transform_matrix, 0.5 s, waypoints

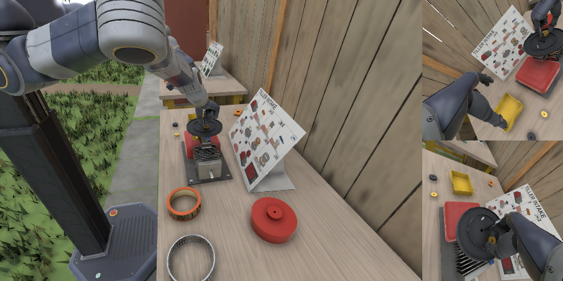R 500 -21 227, -1 -1 -100, 68 74 -1, 5, tips 14 32 123, 16 61 125, 7 44 65, -10 40 58, -21 39 53. L 463 312 322, 0 0 -100, -91 42 0, 94, tips 15 7 124, 24 -102 125, 6 -101 125, -10 -40 66, -21 -39 59. Base. Camera 379 -688 606, 18 81 -56, 98 -21 1
right matrix: -0.736 0.677 -0.006 0.500 0.677 0.736 -0.006 -0.021 0.001 -0.009 -1.000 0.227; gripper: 0.005; thumb: 0.014 0.032 0.123; index: 0.016 0.061 0.125; middle: 0.007 0.044 0.065; ring: -0.010 0.040 0.058; little: -0.021 0.039 0.053
left matrix: -0.419 -0.908 0.002 0.463 -0.908 0.419 0.001 0.312 -0.002 -0.002 -1.000 0.322; gripper: 0.094; thumb: 0.015 0.007 0.124; index: 0.024 -0.102 0.125; middle: 0.006 -0.101 0.125; ring: -0.010 -0.040 0.066; little: -0.021 -0.039 0.059
base: 0.000 0.000 0.000

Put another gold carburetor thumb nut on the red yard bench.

right matrix: -0.787 0.617 -0.003 0.503 0.617 0.787 -0.001 -0.024 0.002 -0.003 -1.000 0.229; gripper: 0.000; thumb: 0.016 0.043 0.120; index: 0.018 0.049 0.120; middle: 0.007 0.045 0.063; ring: -0.010 0.042 0.056; little: -0.021 0.040 0.052
left matrix: -0.419 -0.908 0.002 0.464 -0.908 0.419 0.003 0.311 -0.003 0.000 -1.000 0.322; thumb: 0.015 0.008 0.125
